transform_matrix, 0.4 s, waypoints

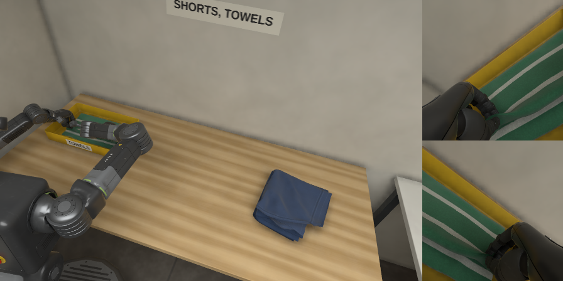R 612 -43 43, 17 1 -99, 97 -17 16, 0, tips 17 47 121, 21 60 127, 4 55 125, -12 50 122, -27 51 110. L 649 182 43, 16 -6 -99, -97 15 -16, 0, tips 16 -45 122, 19 -60 126, 5 -56 125, -13 -50 122, -27 -52 109. Base. Camera -308 -617 1010, 72 5 -69, 14 -99 8
right matrix: 0.162 0.973 0.167 0.612 0.986 -0.166 0.010 -0.043 0.037 0.163 -0.986 0.043; gripper: 0.000; thumb: 0.017 0.047 0.121; index: 0.021 0.060 0.127; middle: 0.004 0.055 0.125; ring: -0.012 0.050 0.122; little: -0.027 0.051 0.110
left matrix: -0.161 -0.975 0.155 0.649 -0.986 0.152 -0.064 0.182 0.039 -0.163 -0.986 0.043; gripper: 0.000; thumb: 0.016 -0.045 0.122; index: 0.019 -0.060 0.126; middle: 0.005 -0.056 0.125; ring: -0.013 -0.050 0.122; little: -0.027 -0.052 0.109
base: 0.000 0.000 0.000

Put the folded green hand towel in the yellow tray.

right matrix: 0.163 0.975 0.152 0.603 0.986 -0.167 0.014 -0.041 0.038 0.148 -0.988 0.035; thumb: 0.020 0.077 0.103; index: 0.020 0.033 0.115; middle: 0.005 0.044 0.120
left matrix: -0.160 -0.976 0.148 0.640 -0.986 0.151 -0.067 0.183 0.043 -0.157 -0.987 0.036; thumb: 0.020 -0.074 0.104; index: 0.020 -0.034 0.115; middle: 0.005 -0.045 0.120; ring: -0.013 -0.051 0.122
